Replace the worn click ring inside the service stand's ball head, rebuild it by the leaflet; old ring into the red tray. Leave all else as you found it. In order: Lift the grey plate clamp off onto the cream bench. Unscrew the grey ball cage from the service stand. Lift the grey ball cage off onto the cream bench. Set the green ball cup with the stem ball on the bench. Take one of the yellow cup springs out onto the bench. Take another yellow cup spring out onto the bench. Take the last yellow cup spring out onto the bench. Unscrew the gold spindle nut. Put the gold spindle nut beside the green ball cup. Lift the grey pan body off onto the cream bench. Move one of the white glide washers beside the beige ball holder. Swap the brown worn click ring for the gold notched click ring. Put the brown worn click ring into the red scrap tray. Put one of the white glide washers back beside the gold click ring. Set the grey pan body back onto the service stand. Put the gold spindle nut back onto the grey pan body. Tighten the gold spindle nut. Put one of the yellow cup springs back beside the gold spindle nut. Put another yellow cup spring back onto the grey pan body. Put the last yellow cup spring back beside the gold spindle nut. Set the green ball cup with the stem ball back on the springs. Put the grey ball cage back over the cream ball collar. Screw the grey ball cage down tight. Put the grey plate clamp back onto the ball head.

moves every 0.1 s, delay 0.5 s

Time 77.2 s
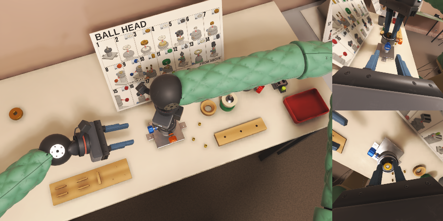C568 R504713325500600500544500590030e628656346 L476712315588534532534500406045e349681199

R501499499500516501500
R501499499500505501500
hold
hold
hold
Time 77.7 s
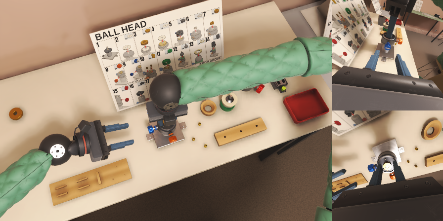C568 R504713325500600500599500516030e628649345 L476712315588534532534500406045e349681199

R502499500500486500500
R502499500500470500500e497509503
R501499500500457500500
R501499500500449500500
R501499500501446500500e496514504
R501499500501446500500
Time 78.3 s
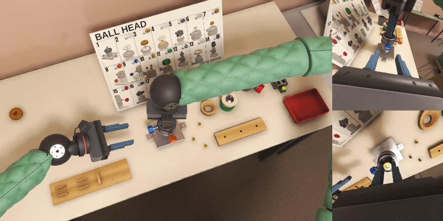C568 R504713325500600500600500501021e628648344 L476712315588534532534500406045e349681199

R501499500500444500500
R501499499500446500500e497515504
R501499499500445500500
R501499499500445500500e497515504
R501499499500445501500
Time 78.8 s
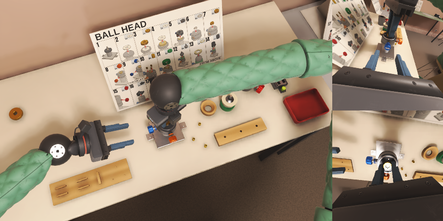C568 R504713325500600500569500572021e628654346 L476712315588534532534500406045e349681199

R501499499500446501500e498515503
R501499499500446500500
R501499499501445500500e495511502
R501499499500445500500
R501499499500446500500
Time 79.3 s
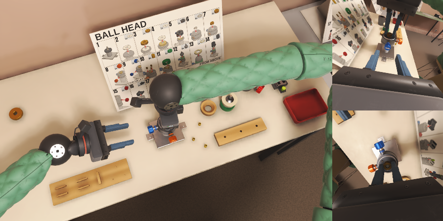C568 R504712325500600500471500596021e628661347 L476712315588534532534500406045e349681199

R501499499500445500500e497514503
R502499499500446500500
R502499499500445500500e499512502
R502499499500445500500
R502499499500446500500e496510501
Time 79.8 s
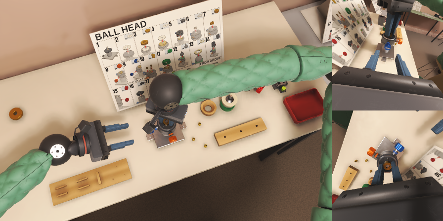C568 R504712325500600500403500525021e627667348 L476712315588534532534500406045e349681199

R502499499500448500500
R502499499500455500500
R502499499500465500510e497506501
R502499499500480500509
hold
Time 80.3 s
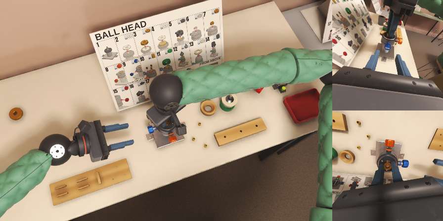C568 R504712325500600500431500428021e626672349 L476712315588534532534500406045e349681199

hold
R501498500500502500500
R501498499500514500500
R501499499500528500500
R501499499500541500500
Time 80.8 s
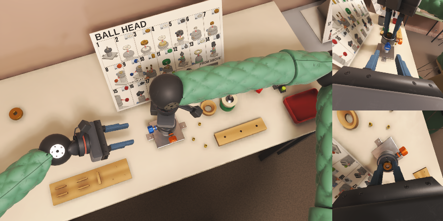C568 R504712325500600500496500400031e626675349 L476712315588534532534500406045e349681199

R501499499500550500500e501494500
R501499499500555501500
R501498499500553500500
R501498500500554500500e498491499
R501498500500555500500
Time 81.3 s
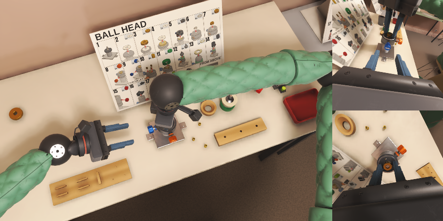C568 R504712325500600500475500403030e626675349 L476712315588534532534500406045e349681199

R501499499500555500500
R501499499500556500500e499494500
R501499499500555500500
R501498499500555500500e500490499
R501499499500554500500
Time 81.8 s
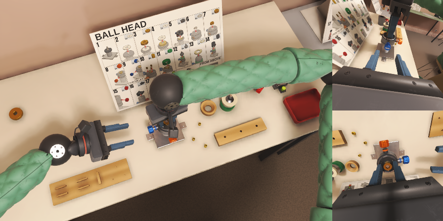C568 R504712325500600500405500468030e627670349 L476712315588534532534500406045e349681199

R501498499500555500500
R501498499500554500500e499491499
R501498500500555500500
R502499500500554500500e498490498
R501499499500554501500
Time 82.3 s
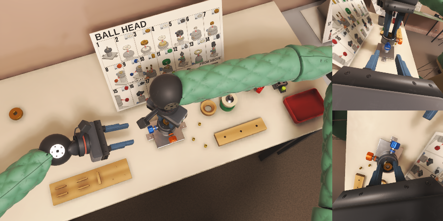C568 R504713325500600500425500566030e627664348 L476712315588534532534500406045e349681199

R501498499500554501500
R501499499500554500500e498491499
R501499499500556500500
R501499499500553500500e498488498
R501498499500544500500
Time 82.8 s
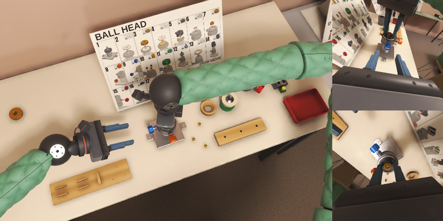C568 R504713325500600500519500598030e628658347 L476712315588534532534500406045e349681199

R501498499500534501479
R502499500500520501500
R502498500500507500500
hold
R501498499500498500500
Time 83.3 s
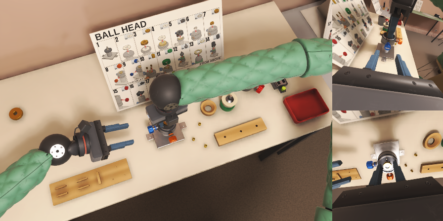C568 R504713325500600500594500534030e628651345 L476712315588534532534500406045e349681199

R501498499500486500500
R502498499500472500500e497507502
R502498499500458500500
R502498499500449500500
R501498499500446500500e497516505
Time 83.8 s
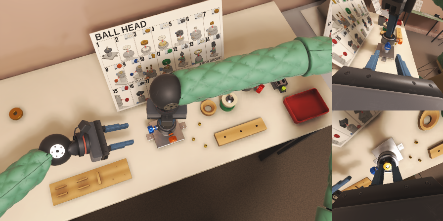C568 R504713325500600500600500501022e628649344 L476712315588534532534500406045e349681199

R501498499500445500500
R501498499500446500500e497515504
R501498499500445500500
R501498499500445500500e497515504
R501498499500445500500
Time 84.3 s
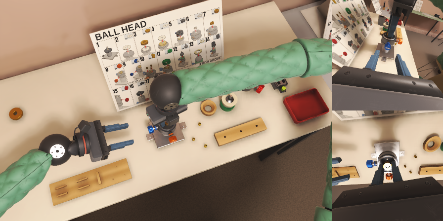C568 R504713325500600500582500557022e628653346 L476712315588534532534500406045e349681199

R501498499501446500500e497512503
R501498499500445500500
R501498499500446500500
R502498499500445501500e498513502
R502498499500446501500
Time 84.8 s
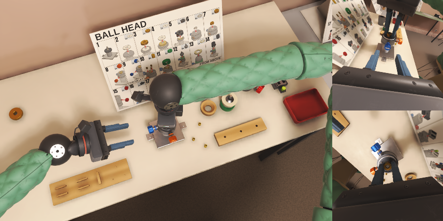C568 R504713325500600500492500600022e628660347 L476712315588534532534500406045e349681199

R502498499500445500500e496511502
R501498499500446500500
R501498499500445500500
R502498499500445500500e497512502
R502498499500445501500
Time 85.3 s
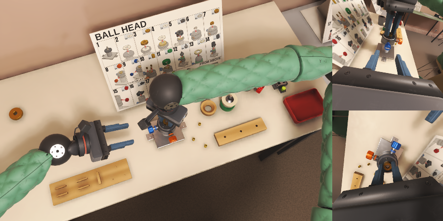C568 R504712325500600500410500544022e627666348 L476712315588534532534500406045e349681199

R502498499500446500500e496509501
R502498499500446500500
R502498499500454500500
R502498499500465500510
R502498499500481500509e498503501
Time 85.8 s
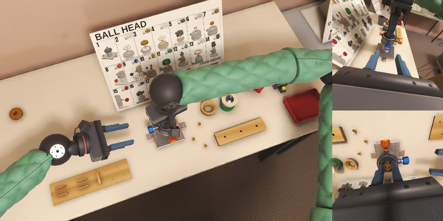C568 R504712325500600500417500444022e626672349 L476712315588534532534500406045e349681199

hold
hold
hold
hold
hold
